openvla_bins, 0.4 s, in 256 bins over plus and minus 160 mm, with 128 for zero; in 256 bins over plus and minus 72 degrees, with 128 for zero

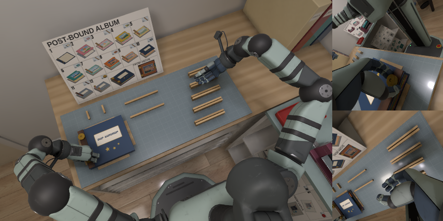R 119 -130 872, -87 47 11, 18 11 98, 17, tips 13 24 104, 17 54 105, 3 54 105, -11 55 102. L -302 190 883, 0 37 93, -100 2 -1, 31, tips 16 -18 104, 20 -61 105, 4 -61 105, -9 -35 50. Base. Camera 952, 1 -37 -93

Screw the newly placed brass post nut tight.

128 128 128 128 128 128 55 128 128 128 128 128 128 128 128 128 128 128 128 128 127 128 128 128 127 100 126 127 129 128 128 129 129 128 129 128 129 131 128 128 128
